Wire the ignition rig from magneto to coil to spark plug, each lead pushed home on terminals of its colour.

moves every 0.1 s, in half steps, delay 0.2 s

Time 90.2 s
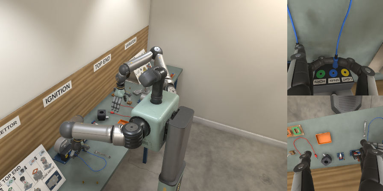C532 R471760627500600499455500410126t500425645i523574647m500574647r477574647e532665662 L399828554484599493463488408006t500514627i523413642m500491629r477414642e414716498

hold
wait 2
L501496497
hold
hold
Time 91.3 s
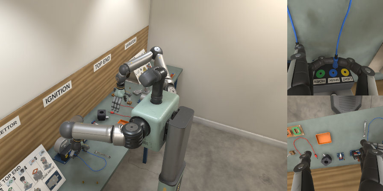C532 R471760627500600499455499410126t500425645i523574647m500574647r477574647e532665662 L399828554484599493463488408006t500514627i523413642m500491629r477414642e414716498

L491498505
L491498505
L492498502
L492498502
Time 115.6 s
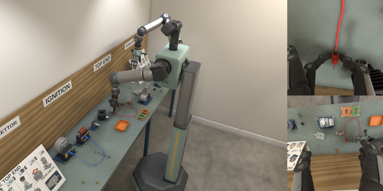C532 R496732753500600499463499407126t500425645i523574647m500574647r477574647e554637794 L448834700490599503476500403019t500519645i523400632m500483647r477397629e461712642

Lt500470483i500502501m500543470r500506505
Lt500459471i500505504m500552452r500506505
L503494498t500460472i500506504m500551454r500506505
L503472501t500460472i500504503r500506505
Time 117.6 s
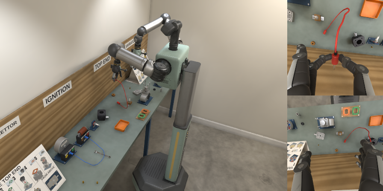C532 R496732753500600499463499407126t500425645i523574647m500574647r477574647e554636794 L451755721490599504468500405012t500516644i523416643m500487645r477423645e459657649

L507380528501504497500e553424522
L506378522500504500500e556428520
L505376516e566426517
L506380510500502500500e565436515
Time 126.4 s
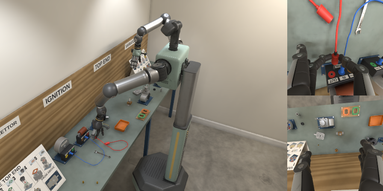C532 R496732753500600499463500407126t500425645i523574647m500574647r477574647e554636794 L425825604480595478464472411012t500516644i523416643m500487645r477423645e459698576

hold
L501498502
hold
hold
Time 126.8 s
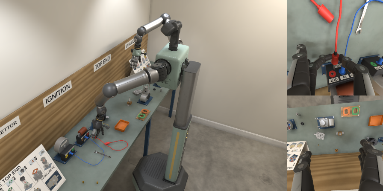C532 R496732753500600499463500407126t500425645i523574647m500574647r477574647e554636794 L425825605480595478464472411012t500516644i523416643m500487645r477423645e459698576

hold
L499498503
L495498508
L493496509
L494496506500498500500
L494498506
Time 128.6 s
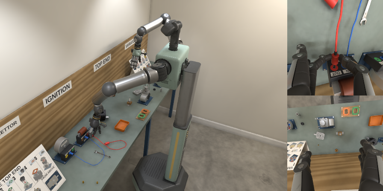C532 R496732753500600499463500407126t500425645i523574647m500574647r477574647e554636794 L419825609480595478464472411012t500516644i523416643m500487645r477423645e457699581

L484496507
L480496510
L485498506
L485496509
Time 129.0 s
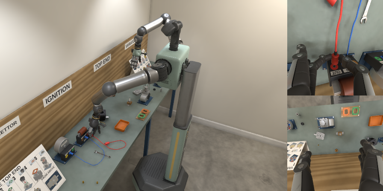C532 R496732753500600499463500407126t500425645i523574647m500574647r477574647e554636794 L417824610480596478464472411012t500516644i523416643m500487645r477423645e457700582

L480496510
L477498512
L473498514t500462474m500552454
L470496516
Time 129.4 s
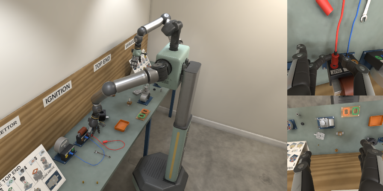C532 R497732753500600499463500407126t500425645i523574647m500574647r477574647e554637794 L416825610481596478464472411012t500516643i523416643m500486645r477423645e457700584

L467496515
L464496517
L477498512
L477498512
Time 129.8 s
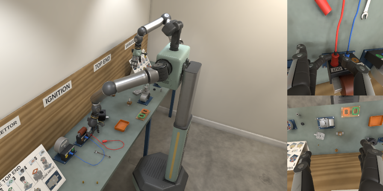C532 R497732753500600499463499407126t500425645i523574647m500574647r477574647e554637794 L414824611480595478464472411012t500516643i523416643m500486645r477423645e456700585

hold
hold
hold
L486498508
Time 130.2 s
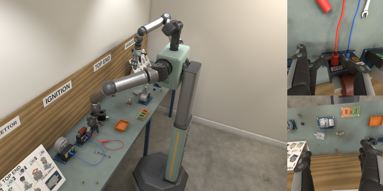C532 R497732753500600499463499407126t500425645i523574647m500574647r477574647e554637794 L414825611481596477464472411012t500516643i523416643m500486645r477423645e456701586

L493498504
L503498501
L509498499
L509498499
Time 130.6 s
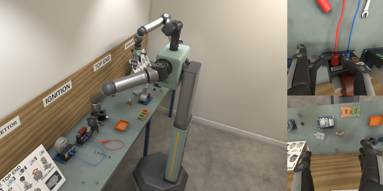C532 R496732753500600499463499407126t500425645i523574647m500574647r477574647e554637794 L414825611480595478464472411012t500516643i523416643m500486645r477423645e456700585

hold
hold
Lt500478490i500498499m500532482
L504498500t500501500i500499500m500501500
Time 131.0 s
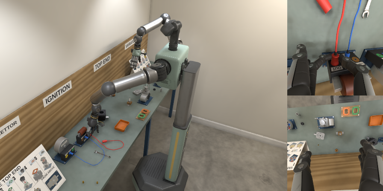C532 R496732753501600499463500407126t500425645i523574647m500574647r477574647e554637794 L414824611479595478464472411012t500516644i523416643m500487645r477423645e456700583

Lm500500501
hold
L503498498t500500499i500501500m500500499
L505494497i500499500m500500499r500498499e498494504
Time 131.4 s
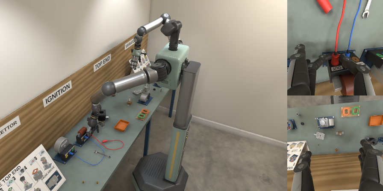C532 R496732753500600499463500407126t500425645i523574647m500574647r477574647e554636794 L414824611479595478464472411016t500519644i523416643m500485646r477423645e457700583

L515476494t500504500i500498499m500496499r500495498e499482491
L529458490500498500500i500499500m500496499e504472472
L545450485503492498500t500503500i500498499e510470459
L555456483507484496500t500502500i500492494m500497500r500490494
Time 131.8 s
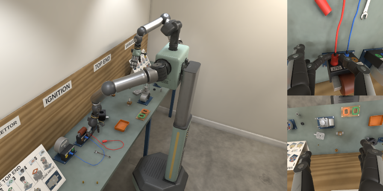C532 R496732753500600499463500407126t500425645i523574647m500574647r477574647e554636794 L416822610480595478464472411019t500519644i523415642m500483646r477421644e457698582

L564472485513466495500t500505501i500493495m500494501r500485491
L569494487519450493500t500505501i500489491r500484490
L567502488522444494500r500488492
L562504487521446497500i500491493r500493494
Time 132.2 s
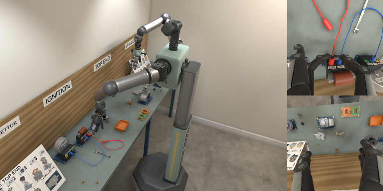C532 R496732753500600499463500407126t500425645i523574647m500574647r477574647e554636794 L427814607485597481477478405027t500523644i523411640m500478646r477411639e461693571

L556510488518454499500i500494495
L548516490516462500500t500501500i500495496r500497497
L536524495512470500500
L526530496510480501500
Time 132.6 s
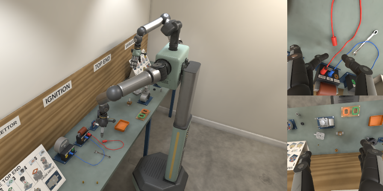C532 R496732753500600499463500407126t500425645i523574647m500574647r477574647e554636794 L440815605493599492515493401034t500526645i523406636m500475646r477401632e469694560

L513520499505490501500i500496497
L506506499i500496497
Li500496497
Li500496496
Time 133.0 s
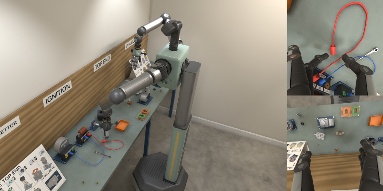C532 R496732753500600499463500407126t500425645i523574647m500574647r477574647e554636794 L446821604494600498531500405035t500527645i523404635m500475646r477401632e472696556

Li500496496
hold
L501506502500498500500r500496496
L499518505500496500500e484508521
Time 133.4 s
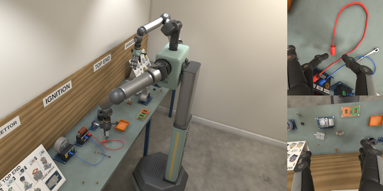C532 R496732753500600499463500407126t500425645i523574647m500574647r477574647e554636794 L446821604494600498531500405035t500527645i523400631m500475646r477401632e472696556

L498528508500494500500
L495536508498494501500
L499538505t500497500m500503500r500497497
L500532504501498502500t500496500m500505500
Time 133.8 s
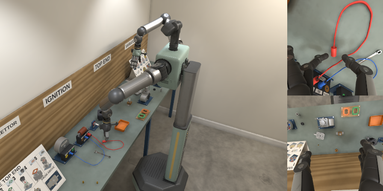C532 R496732753500600499463500407126t500425645i523574647m500574647r477574647e554636794 L445824605494600498533500406035t500527645i523398629m500475646r477400632e470697559

L501526502t500496500
L503518501t500496500m500505500
L501512502t500496500m500505500
L501506502t500496500
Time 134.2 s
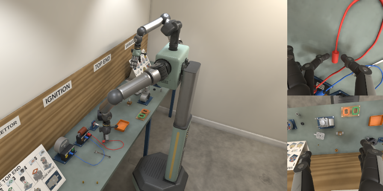C532 R496732753500600499463500407126t500425645i523574647m500574647r477574647e554636794 L445832606494600498535500406028t500524645i523398629m500478646r477401632e469702563

L502502499t500496500m500505500
Lt500496500m500504500
Lt500496500m500504500
Lt500500501m500501500
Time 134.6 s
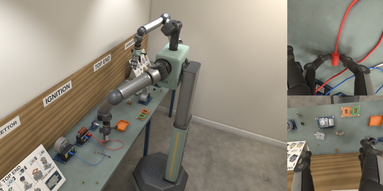C532 R496732753500600499463500407126t500425645i523574647m500574647r477574647e554636794 L445834606493600498535500406020t500520645i523398629m500483646r477401632e468703563

Lt500485494i500503503m500524489r500498498
L502488499t500470483i500505504m500544470r500501501
L503464501t500461473i500506505m500552453r500504503
L502440508503508501500i500506505m500551454r500505504
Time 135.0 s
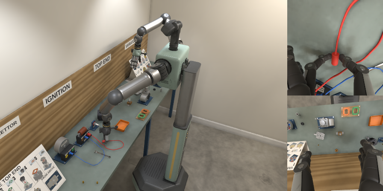C532 R496732753500600499463500407126t500425645i523574647m500574647r477574647e554636794 L445834606493600498535500406016t500518645i523398629m500485646r477401633e469703563

L504424519505518501500t500463475i500506505m500552453r500506504
L505432536510532501500t500464476i500507505r500506504e507464480
L507456554515548502500i500507505r500505503e500478493
L505480567520556502500i500507504r500506504e494494506
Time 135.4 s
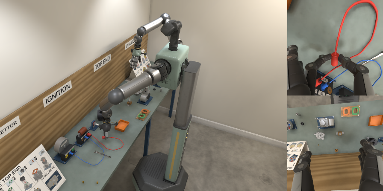C532 R496732753501600499463500407126t500425645i523574647m500574647r477574647e554636794 L445823608493600500529503404012t500515643i523405635m500486646r477406637e471697558

L506496569521558499500i500507504r500506504e488500514
L502502566520556498500t500464477i500507504r500506503
L499508561517550497500i500507504r500502501
L488516551514536496500m500553452r500501500
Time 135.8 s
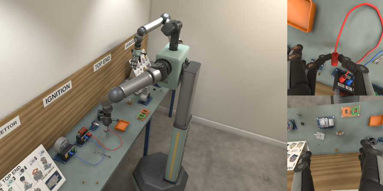C532 R496732753500600499463500407126t500425645i523574647m500574647r477574647e554636794 L446817621495599516490516402012t500515643i523413641m500486646r477413641e470694558

L471526538508520498500r500503501
L463528524
L466522518502502499500r500504502
L478514511
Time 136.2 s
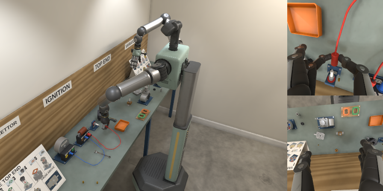C532 R496732753500600499463500407126t500425645i523574647m500574647r477574647e554636794 L443821633503596526464525410012t500515643i523420644m500486646r477417643e465698566

L491504505
hold
hold
hold
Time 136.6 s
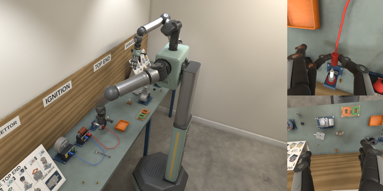C532 R496732753500600499463500407126t500425645i523574647m500574647r477574647e554636794 L437825635504596527464526411012t500515643i523420645m500486646r477421645e463700571

L499498503
L496498505
L495496508499500498500
L493496509
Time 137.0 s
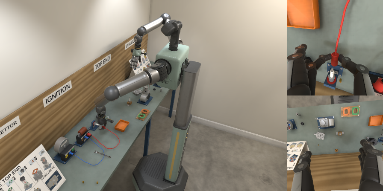C532 R496732753500600499463500407126t500425645i523574647m500574647r477574647e554636794 L437825635504596527464526411012t500515643i523420645m500486646r477421645e462700571

L493496509
L494496506
L494496506
L493498504
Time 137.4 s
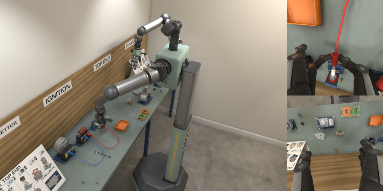C532 R496732753500600499463500407126t500425645i523574647m500574647r477574647e554636794 L435824637505596526464526411012t500515643i523420645m500486646r477421645e461701573

L491498505
L491498505
L490498503
L492498502
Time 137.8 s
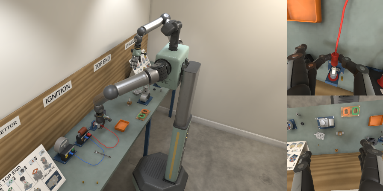C532 R496732753500600499463500407126t500425645i523574647m500574647r477574647e554636794 L433824638505596526464526411012t500515643i523420645m500486646r477421645e461701575

L493498504
L491498505
L491498505
L488496507500500500500
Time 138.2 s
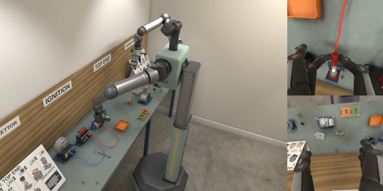C532 R496732753500600499463500407126t500425645i523574647m500574647r477574647e554636794 L431824639504596526464526411012t500515643i523420645m500486646r477421645e460701576

L485496506
L482496509
L480496510
L484496507
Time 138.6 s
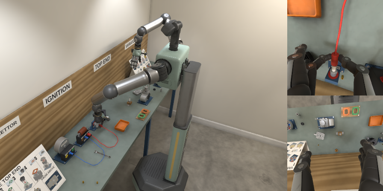C532 R496732753500600499463500407126t500425645i523574647m500574647r477574647e554636794 L430824639506596526464526411012t500515643i523420645m500486646r477421645e459702578

L482496509
L478496511
L475496513t500465478m500553451r500501500
L472496512t500464476m500553453
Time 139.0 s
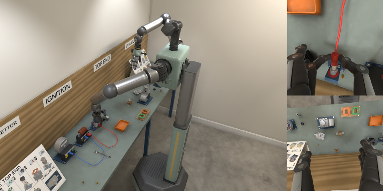C532 R496732753500600499463500407126t500425645i523574647m500574647r477574647e554636794 L429824640506597525464526411012t500515643i523420645m500486646r477421645e459702580

L469494514
L465494516
L462494518
L469496514
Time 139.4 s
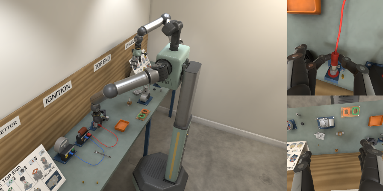C532 R497732753500600499463500407126t500425645i523574647m500574647r477574647e554637794 L428825640507597525464526411012t500515643i523420645m500486646r477422645e458702581

hold
L477496512
hold
hold
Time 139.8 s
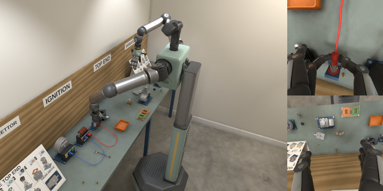C532 R496732753500600499463500407126t500425645i523574647m500574647r477574647e554637794 L426824641507597525463526411012t500515642i523420645m500486646r477422645e458703583

L486496508e496492505
L495496503
L504496500
L512496497
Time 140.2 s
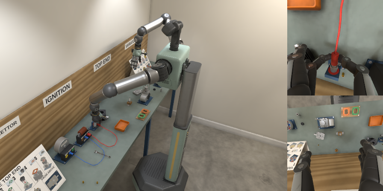C532 R496732753500600499463500407126t500425645i523574647m500574647r477574647e554637794 L426824641506597525464526411012t500515642i523420645m500486646r477422645e457702583

L512496497
hold
hold
hold
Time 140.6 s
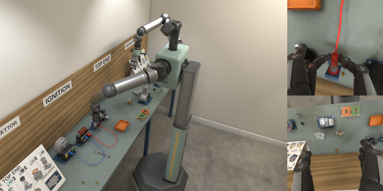C532 R496732753501600499463500407126t500425645i523574647m500574647r477574647e554636794 L426824641505596526464526411012t500515643i523420645m500486646r477422645e458701580

L509498499t500471484m500545468
Lt500489496m500518493
L506498499t500501500m500501500
Lm500500499
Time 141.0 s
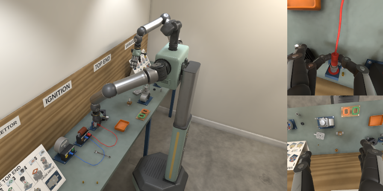C532 R496732753500600499463500407126t500425645i523574647m500574647r477574647e554636794 L426824641504596526464526411012t500515643i523420645m500486646r477422645e458701580

L506498499t500500499m500500499
L508494498t500500499m500500499
L516478495t500502500m500498500
L525458492t500502500
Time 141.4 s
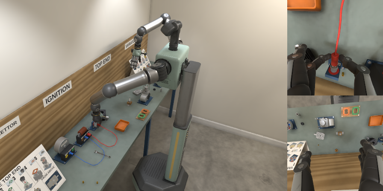C532 R496732753500600499463500407126t500425645i523574647m500574647r477574647e554636794 L427824641505596526464526411017t500518643i523420645m500483646r477422645e458701580

L534442487498502501500t500502500m500498500
L541430483497502502500t500503501i500490494m500497500r500489494
L550422479494500501500i500484490m500497500r500486492
L560418476492500502500t500502501i500483489r500486492
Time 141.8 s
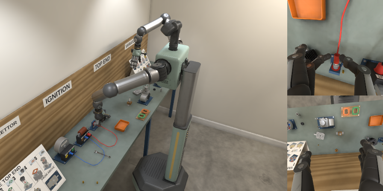C532 R496732753500600499463500407126t500425645i523574647m500574647r477574647e554636794 L432815638504597525463525411021t500520643i523420645m500482646r477422645e460696574

L563422477490500503500t500502501i500487491m500498500r500488492e523458456
L559430479490500503500t500502501i500492493r500490493
L553438480492500502500i500495496r500492494
L546446484492500502500i500498498r500494495
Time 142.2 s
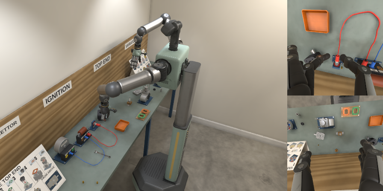C532 R496732753500600499463500407126t500425645i523574647m500574647r477574647e554637794 L445798634502598520463519409026t500522644i523401633m500479646r477406635e466687562

L540454485494500501500i500496496r500496497
L531464489496500500500i500497497
L518480494
Li500496497
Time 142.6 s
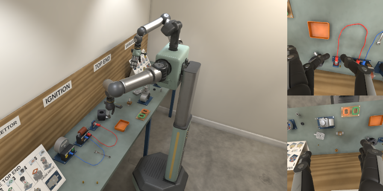C532 R496732753500600499463500407126t500425645i523574647m500574647r477574647e554637794 L454787630500599515463514408027t500523645i523400631m500478646r477398629e471683555

hold
Li500498498
hold
hold
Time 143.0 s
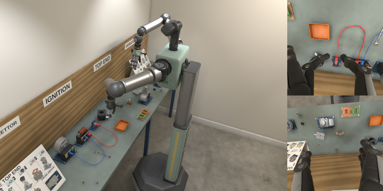C532 R496732753500600499463500407126t500425645i523574647m500574647r477574647e554637794 L455785629500599514463513408027t500523645i523397629m500478646r477397629e472682554

hold
hold
hold
hold
